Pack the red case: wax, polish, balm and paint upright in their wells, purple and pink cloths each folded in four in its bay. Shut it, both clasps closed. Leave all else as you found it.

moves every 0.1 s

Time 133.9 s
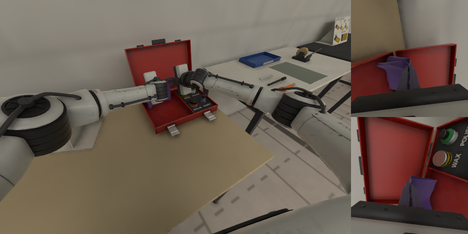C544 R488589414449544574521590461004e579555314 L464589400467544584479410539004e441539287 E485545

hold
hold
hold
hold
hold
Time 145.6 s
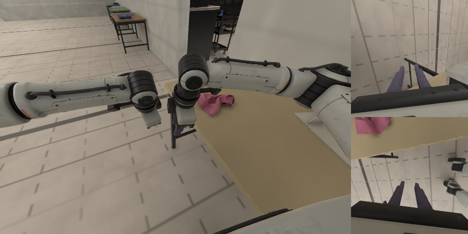C544 R500596332487597523513524404036e585539311 L472598346488588546458453578036e415532277 E485545

B568499499
B567499500
B564500500
B560501500
L500500499 B556500500
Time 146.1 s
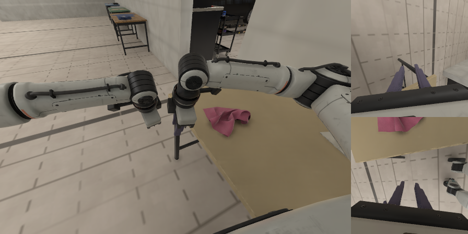C544 R501596332487597522513524404036e585539312 L472598346488588546458453578036e415532278 E485545

B552500499
B546500499
B539500500
B533500500
B526500500
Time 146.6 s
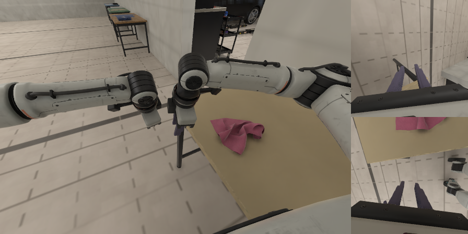C544 R500596332487597522513524404036e584539313 L472599346488588546458453578036e415532280 E485545

B519500500
B511500500
B504500499
B502500494
B504500485
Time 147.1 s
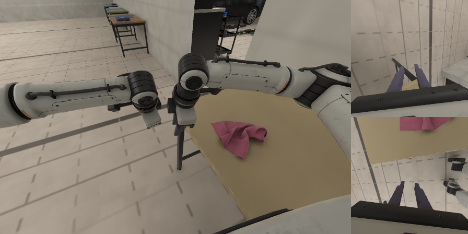C544 R501596332487597523513524404036e584539315 L472598346488588546458453578036e414532281 E485545

B507500474
R501501501 B510500463
L501500501 B512499454
R501500500 B514499446
R501500500 B516499440
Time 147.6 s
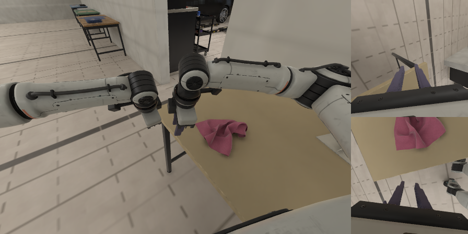C544 R501596332487597523513524404036e582539316 L472598347488588546458453578036e413532278 E485545

L501500500 B518499434
B519499428
B520499425
R501500500 B520499423
B520498422
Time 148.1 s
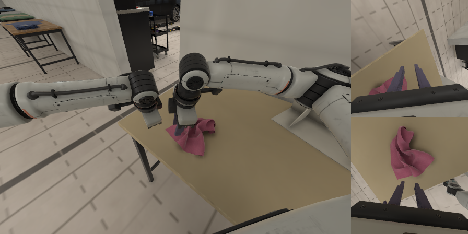C544 R501596332487597523513524404036e584539315 L473598347487588546458453578036e415532281 E485545

B520498423
L501500500 B519499426
B518499430
B517499434
B516499440
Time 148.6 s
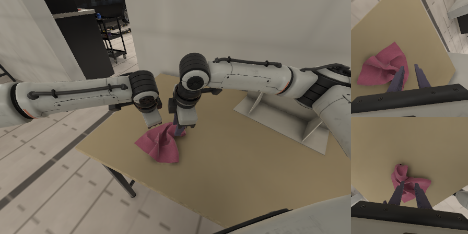C544 R501596332487597523513524404036e582539316 L473599347487588546458453578036e413532278 E485545

B514499448
R499500500 L499500499 B511499457
B509500466
B506500475
R499500500 L499500500 B504500485
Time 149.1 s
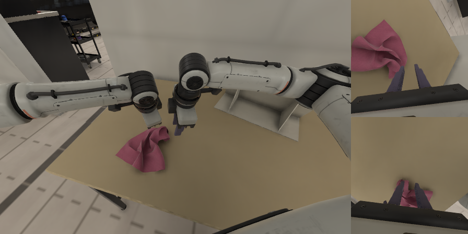C544 R501596332487597522513524404036e584539315 L473599346487588546458453578036e414532281 E485545

R499500499 L498500500
hold
hold
hold
L501500500
hold
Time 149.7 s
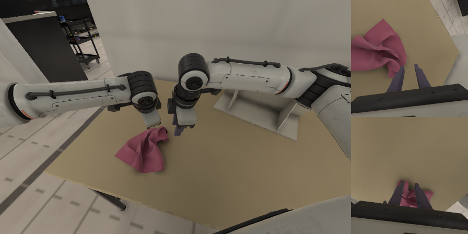C544 R501596332487597523513524404036e584539315 L472599346488588546458453578036e414532281 E485545

hold
L497500499500495500510
R500500499500500500510 L494500498499489499500
R499500493499502500500 L490501496499481498500
R497500484497504499500 L486502494499474498500
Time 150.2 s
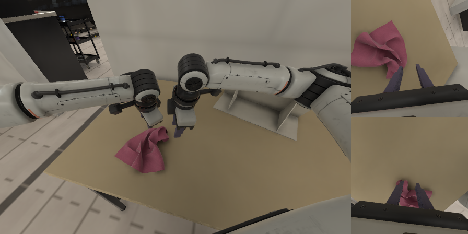C544 R500596330488597522511523403046e583539315 L469599345480589542441455567046e416532282 E485545

R494501470495507498500 L483502492498470497500
R492501459494510497500 L480502490497469497500
R490501452493512497500 L479503488496468496500e504501501
R490501448492513497500e472500506 L479503487496468495500
R490502448491513497500 L478503486496469494500
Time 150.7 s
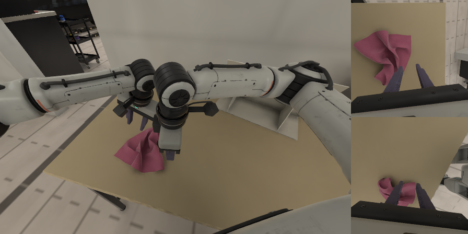C544 R495595305496599511491511401046e571539318 L458599339468593519409464523046e418533283 E485545

R490503451492512497500 L479505485497469492500
R492510461493509498500 L481507485498469490500
R495516474495506499500 L482506486499469490500
R498521486497503499500 L485506486501469490500
R499523495 L487506486503469489500
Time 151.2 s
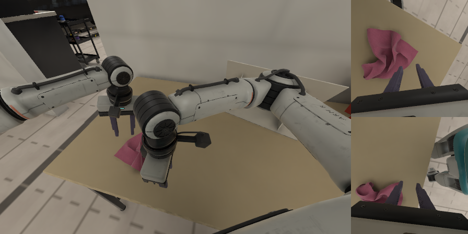C544 R493602290501600503479503402046e560543318 L449602331479598503406481472046e408539278 E485545

R499519499 L488507485503470489500
R499512501 L490507484502470490500e474510482
R500505501 L491507483502469490500e475508481
L491508483501470491500e475508479
L493513486501476494500
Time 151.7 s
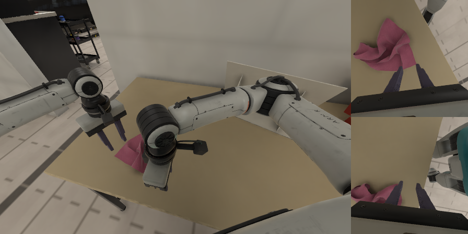C544 R492609289501600502479502402046e561547318 L442608322499600501439500420046e393545268 E485545

L495517491501482497500
L497523495501489499500
L499525498
L500520499
L500513500500500500500
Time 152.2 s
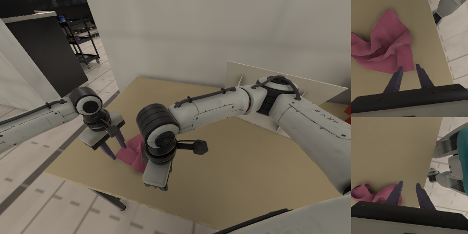C544 R492609289501600502479502402046e561547318 L441619320501600502451502413046e390552263 E485545

L500506500
L500502500
hold
hold
L500503500
L500506500
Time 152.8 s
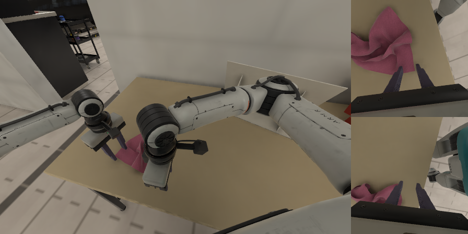C544 R492609289501600502479502402046e561547318 L441621320501600502451502413046e390553263 E485545

L500509500
L500510500
L500508500
L500505500
hold
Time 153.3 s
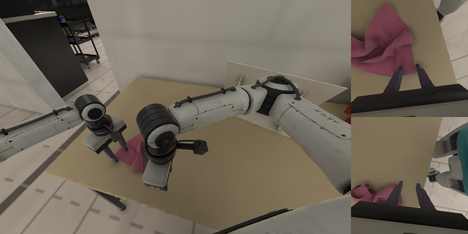C544 R492609290501600502479502402046e561547318 L441625320501600502451502413045e390554263 E485545

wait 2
L500503500
hold
L500504500
L500504500499500500460
L501504499499500500460
L501504499500500500460
L500504499499500500460
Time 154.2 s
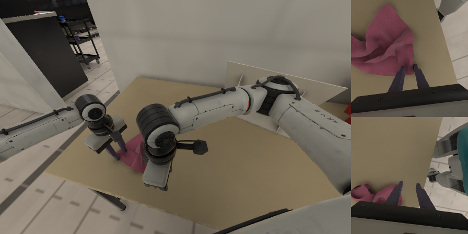C544 R492609289501600502479502402046e561547318 L442625320501600503451503413031e390555263 E485545

L498504498499500500490
L498504499499500500495
hold
hold
L499504499
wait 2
L499503499
L499502499
L500500499
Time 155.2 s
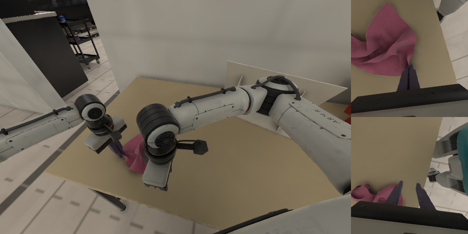C544 R492609289501600502479502402046e561547318 L442624320501600502451502413002e390554263 E485545

L499498500
R495501502 L496495502500499500500
R490502504500501500500 L490494504500498500500
R482503507 L481496507500497500500
R475504509 L474498509500496500500
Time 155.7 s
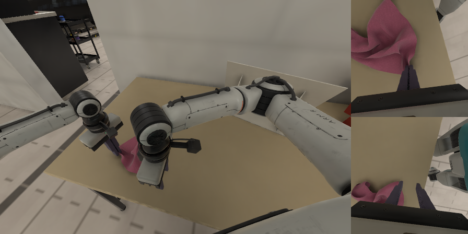C544 R488610291501600502478502402046e557548318 L437622322501600502453502412002e389553262 E485545

R470504510 L470499511500495500500
R469504511 L469499511500494500500
R469504512 L469499511500494500500e494494495
R469505512 L468500511500495500500
R469505511 L468500512500495501500
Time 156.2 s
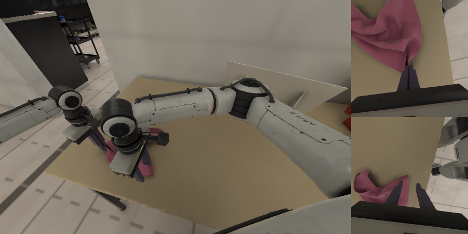C544 R471612297501600502478502402046e542548316 L420622328501600501462502407002e386551259 E485545

R469504511 L469500511500494501500
R471504511 L470500511501494500500
R473503511 L472500510501495500500
R479503508 L479500507500497501500
R487502505 L487499505500498501500
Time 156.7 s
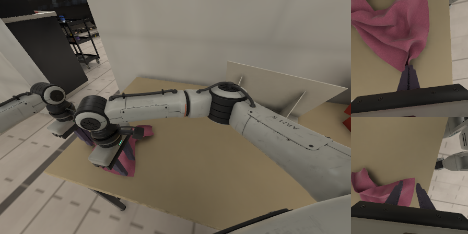C544 R457614303501600502478502402046e530548312 L405622333501600502471502404002e386551259 E485545

R494501502
L499500501
hold
hold
hold
R499504500500498500500
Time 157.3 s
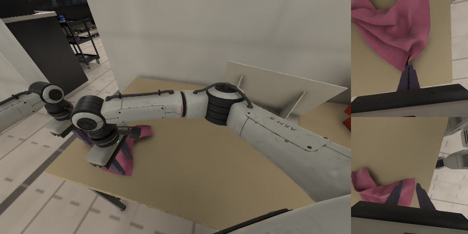C544 R454614303501600502478502402046e528548311 L403622334500600502472502404002e386551259 E485545

R498509499500496500500
R497515497500494500500
R497519497500492500500
R497518498500493500500
R498513498500496500500
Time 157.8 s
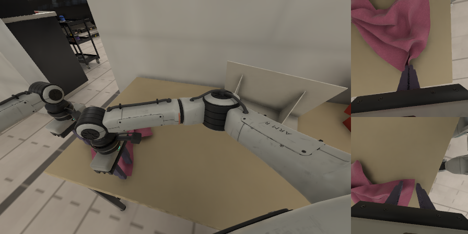C544 R453622302501600502489502401046e527552310 L403622334500600502472502404002e386551259 E485545

R499509499
R500506500
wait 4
R500503501
hold
R500503500500500500460
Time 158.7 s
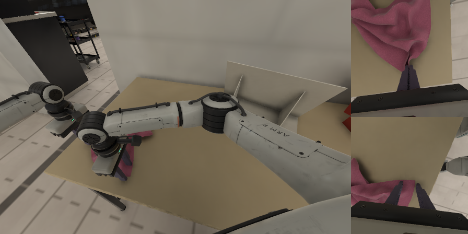C544 R452625302501600502491503400046e526553310 L403622334500600502472502404002e386551260 E485545

R501503500500500500460
R501503500499500500460
hold
R500503500499500500462
hold
